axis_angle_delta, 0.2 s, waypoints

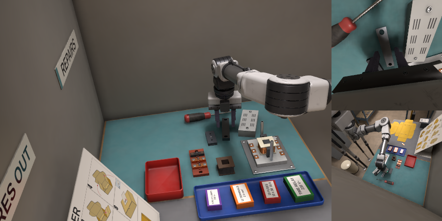R 664 -242 32, 0 -1 -100, -98 18 0, 42. Base. Camera 846 821 785, 2 -85 -53, -99 6 -13

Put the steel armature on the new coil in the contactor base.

position: 0.0 0.0 -1.7
base: 0.0 0.0 0.0
